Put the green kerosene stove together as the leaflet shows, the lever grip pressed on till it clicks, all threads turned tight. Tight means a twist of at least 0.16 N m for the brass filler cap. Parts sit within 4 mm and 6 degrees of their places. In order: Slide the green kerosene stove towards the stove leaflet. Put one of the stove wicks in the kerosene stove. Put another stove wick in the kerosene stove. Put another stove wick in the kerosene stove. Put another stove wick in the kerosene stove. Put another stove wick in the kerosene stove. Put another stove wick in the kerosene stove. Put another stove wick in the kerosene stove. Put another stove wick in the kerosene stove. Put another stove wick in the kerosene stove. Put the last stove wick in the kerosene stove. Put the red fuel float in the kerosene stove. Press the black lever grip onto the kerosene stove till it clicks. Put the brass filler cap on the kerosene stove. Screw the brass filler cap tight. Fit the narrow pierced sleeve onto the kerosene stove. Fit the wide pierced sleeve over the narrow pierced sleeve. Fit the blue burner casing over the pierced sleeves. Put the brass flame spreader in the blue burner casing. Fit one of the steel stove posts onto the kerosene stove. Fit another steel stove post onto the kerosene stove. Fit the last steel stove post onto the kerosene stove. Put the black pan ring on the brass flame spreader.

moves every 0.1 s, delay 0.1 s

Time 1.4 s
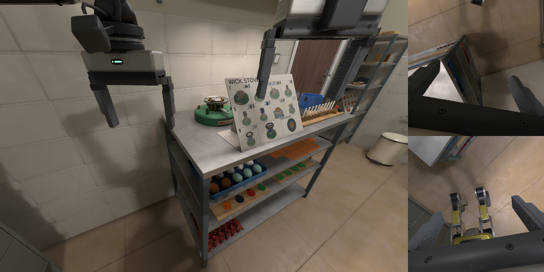C530 R538513310500600500600500492110e584474257 L466529314500600500400500507110e405486277 E505529

hold
R500498500 L500498500
R500494500e500494500 L500494500e500494500
R500488500e500487500 L500487500e500487500
R500482500e500481500 L500481500e500481500
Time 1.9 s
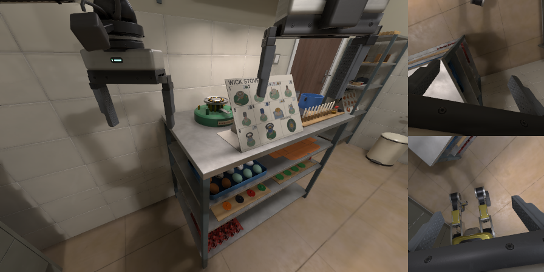C530 R538513310500600500600500492110e584475257 L466528314500600500400500507110e405487276 E505530

R500477500e499479500 L500477500e500479500
R500473500e498478500 L500474500e501478500
R500476500e499479500 L500476500e501478500
R500479500e500479500 L500479500e500479500
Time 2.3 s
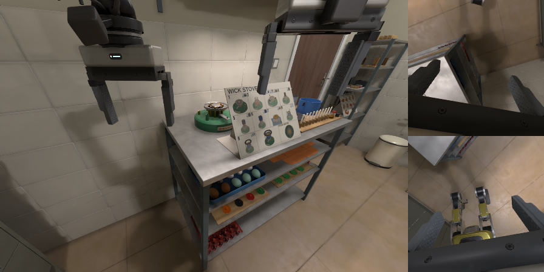C530 R538511310500600500600500492110e583475257 L466527314500600500400500507110e406487276 E505529

R500480500e501479500 L500480500e500479500
R500479500e500479500 L500480500e500479500
R500479500e500479500 L500479500e500479500
R500479500e500479500 L500479500e500479500
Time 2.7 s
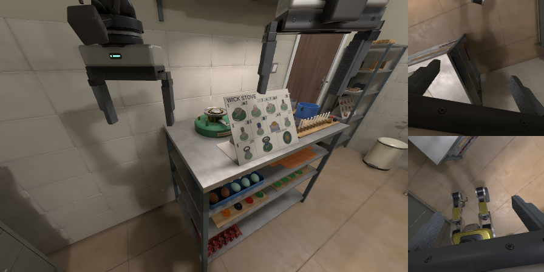C530 R538511310500600500600500492110e583475257 L466527314500600500400500507110e406487276 E505529

R500480500e500479500 L500479500e500479500
R500480500e501480500 L500480500e500479500
R500479500e500479500 L500480500e500479500
R500479500e500479500 L500480500e500479500
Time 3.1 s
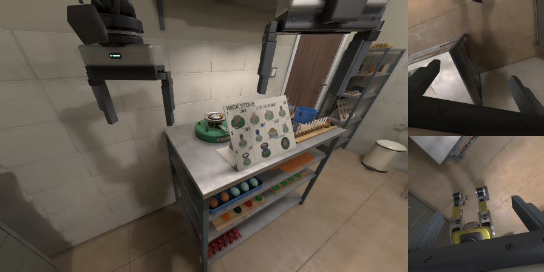C530 R538511310500600500600500492110e583475257 L466527314500600500400500507110e406487276 E505529

R500480500e500479500 L500480500e500479500
R500480500e501479500 L500480500e500479500
R500482500e501479500 L500482500e499480501
R500487500e502482500 L500487500e498483501
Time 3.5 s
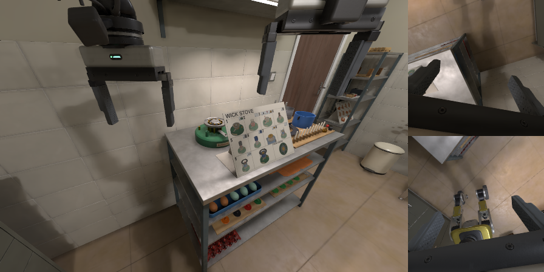C530 R538512310500600500600500492110e584474257 L466528314500600500400500507110e406486276 E505529

R500494500e502490500 L500493500e499490500
hold
L500500500
hold
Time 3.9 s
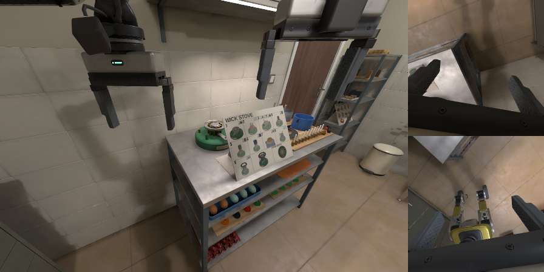C530 R538513310500600500600500492110e584474257 L466529314500600500400500507110e405486277 E505529

hold
B500500499
B500500493
B500500482
B500500471
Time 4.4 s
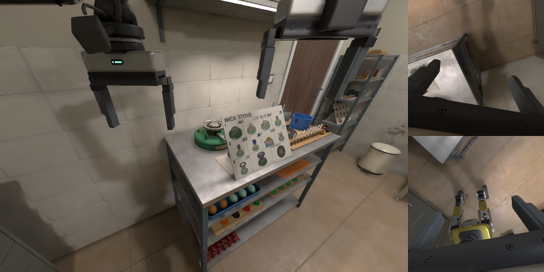C530 R538513310500600500600500492110e584474258 L466529314500600500400500507110e405486276 E505529

B500500460
R501500500 L501500500 B500500450
B500500442
R501500499 B500500435
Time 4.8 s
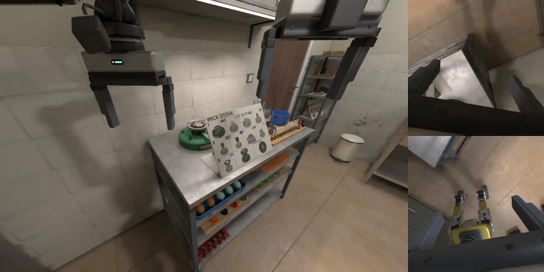C530 R538513310500600500600500492110e583474259 L466529314500600500400500507110e404486274 E505529

R501500499 L501499500 B500500428
B500500423
B500500421
B500500420
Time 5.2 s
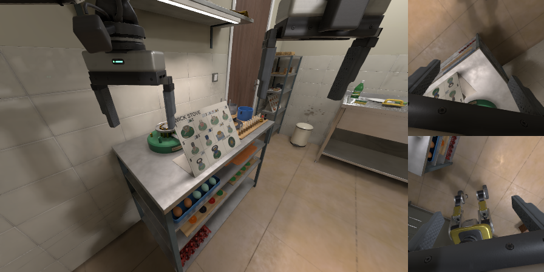C530 R538513310500600500600500492110e583474259 L466529314500600500400500507110e404486274 E505529

L500500500 B500500420
B500500422
B500500426
B500500431
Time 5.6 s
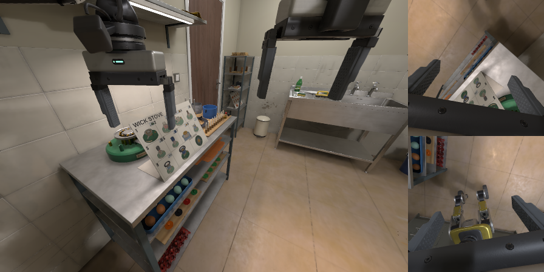C530 R538513310500600500600500492110e583474259 L466529314500600500400500507110e404486274 E505529

B500500438
B500500446
L499500500 B500500455
B500500465
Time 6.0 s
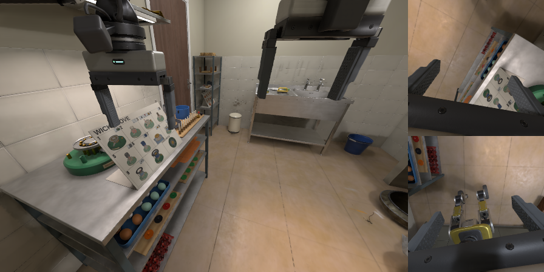C530 R538513310500600500600500492110e584474258 L466529314500600500400500507110e405486275 E505529

B500500476
R499500501 L499500500 B500500487
R498500501 B502500496
L499500500 B506500500
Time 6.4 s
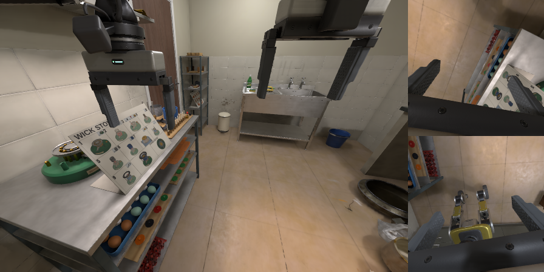C530 R538513310500600500600500492110e584474257 L466529314500600500400500507110e405486277 E505529

B513500501
B521500500
B528500500
B535500500
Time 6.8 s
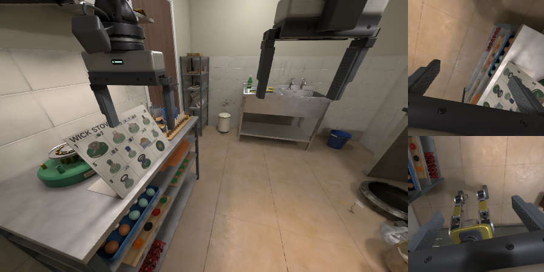C530 R538513310500600500600500492110e584474256 L466529314500600500400500507110e405486275 E505529

B541500500
B547500500
B552500500
B557500500
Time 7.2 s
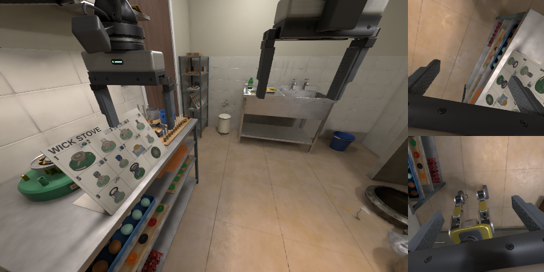C530 R538513310500600500600500492110e584474255 L466529314500600500400500507110e405486274 E505529

B561500500
B565500500
B568500500
B570500500
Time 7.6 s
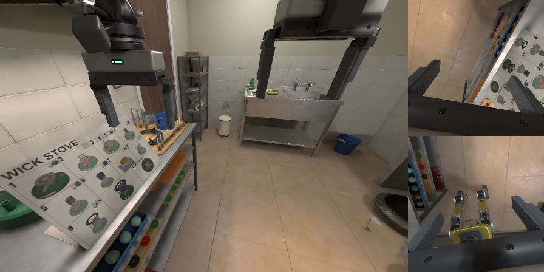C530 R538513310500600500600500492110e584474254 L466529314500600500400500507110e405486273 E505529

B572500500
B573500500
B574500500
B573500500
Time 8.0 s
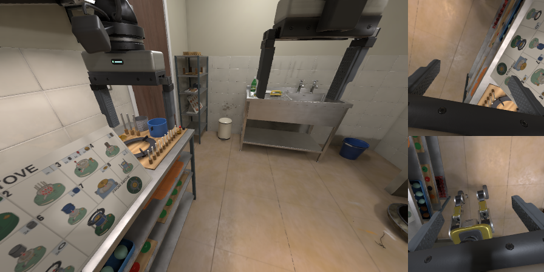C530 R538513310500600500600500492110e584474253 L466529314500600500400500507110e405486273 E505529

B572500500
B570500500
B568500500
B565500500
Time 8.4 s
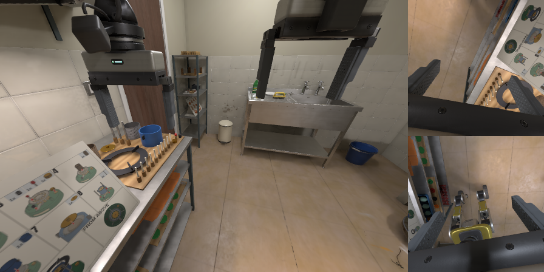C530 R538513310500600500600500492110e584474254 L466529314500600500400500507110e405486273 E505529

B561500500
B556500500
B551500500
B546500500
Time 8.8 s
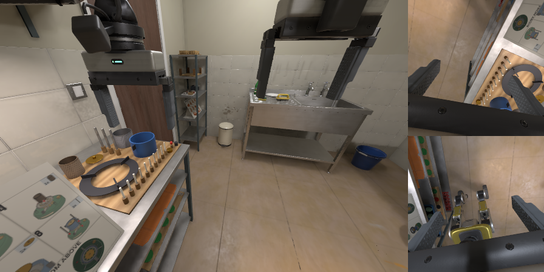C530 R538513310500600500600500492110e584474254 L466529314500600500400500507110e405486274 E505530

B540500500
B534500500
B527500500
B520500500
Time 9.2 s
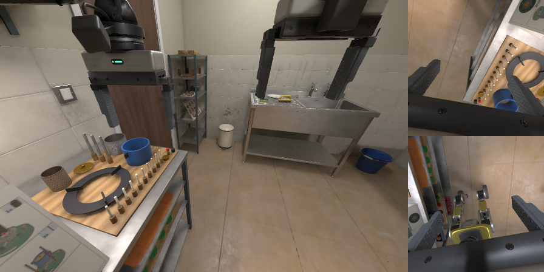C530 R538513310500600500600500492110e584474255 L466529314500600500400500507110e405486275 E505530

B513500500
B506500500
B501500505
B500500515
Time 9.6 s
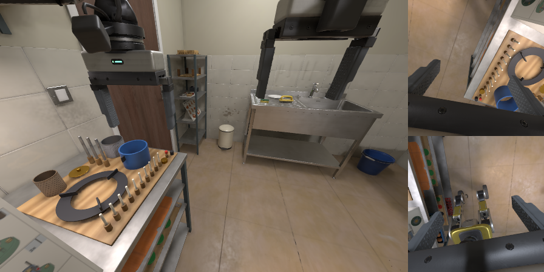C530 R538513310500600500600500492110e584474257 L466529314500600500400500507110e405486276 E505530

B500500527
B500500539
L499500500 B500500550
L498500499 B501500560
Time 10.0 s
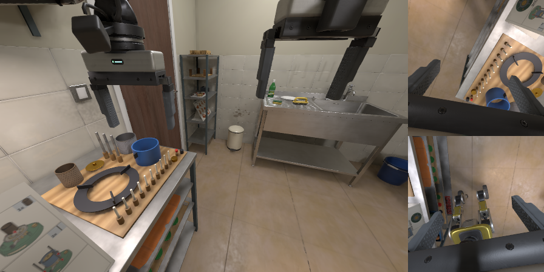C530 R538513310500600500600500492110e585474255 L466529314500600500400500507110e406486278 E505529

R499500500 B501500568
R499500501 B500500573
B500500576
B500500578
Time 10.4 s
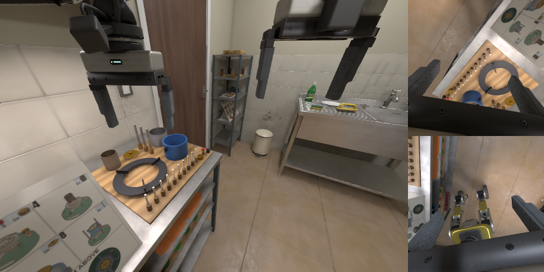C530 R537513310500600500600500492110e585474255 L466529314500600500400500507110e407486279 E505529

B500500578
L500500500 B500500575
B500500570
B500500563
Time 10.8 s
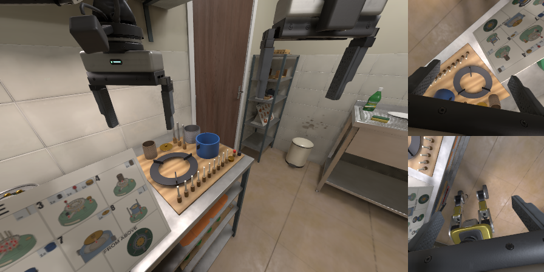C530 R537513310500600500600500492110e585474255 L466529314500600500400500507110e407486279 E505529

B500500554
B500500544
L501500500 B500500533
B500500521
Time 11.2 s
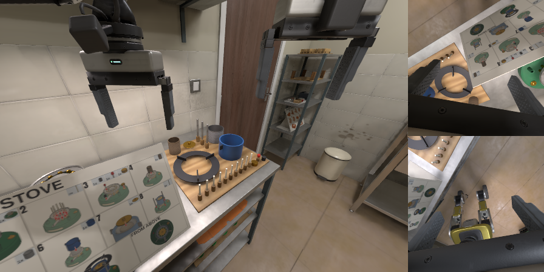C530 R537513310500600500600500492110e584474256 L466529314500600500400500507110e406486278 E505529

R501500499 B500500509
L502500501
R501500500
L500500500
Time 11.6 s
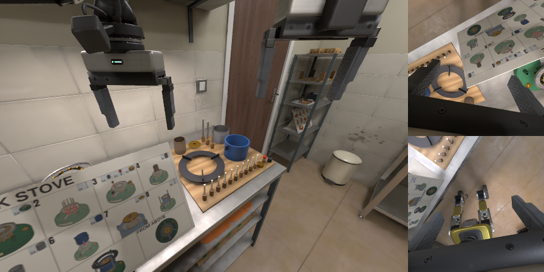C530 R538513310500600500600500492110e584474257 L466529314500600500400500507110e405486277 E505529

hold
hold
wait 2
E509504
E533513
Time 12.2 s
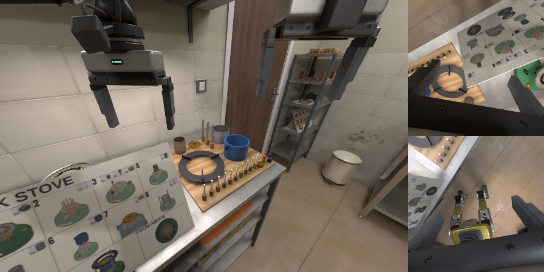C530 R538513310500600500600500492110e584474257 L466529314500600500400500507110e405486277 E505529

E564526
E589536
E596539
E581533
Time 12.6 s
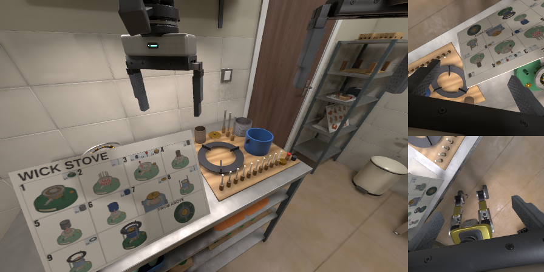C534 R554511301500600500596500472110e588472239 L485527319500600500404500528110e417484296 E517534

E551521
hold
hold
hold
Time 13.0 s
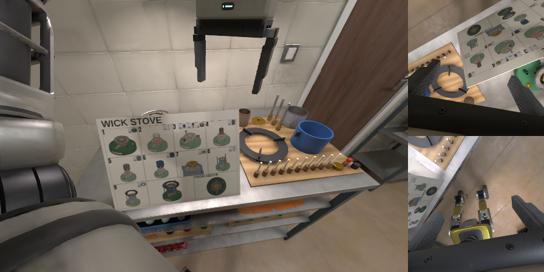C541 R572509284500600500584500446110e588470215 L510525321500600500415500553110e439482316 E532541

hold
hold
hold
R504508492 L494505508500494500500
R509517483e518510483 L487511517501488500500
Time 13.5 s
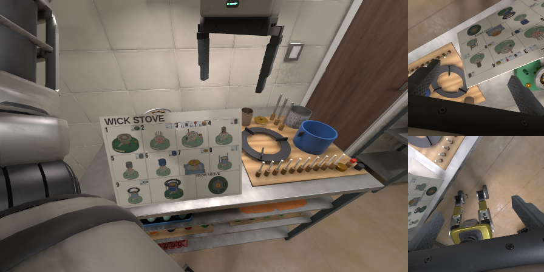C541 R572509283500600500584500446110e588470215 L511525321500600500415500553110e440482317 E533541

R515525474e527518475 L482515523501484499500
R518530468e529522470 L481515524501482499500
R520533465e531529468 L480515525502481500500
R520534464e529532467 L480515524502481500500
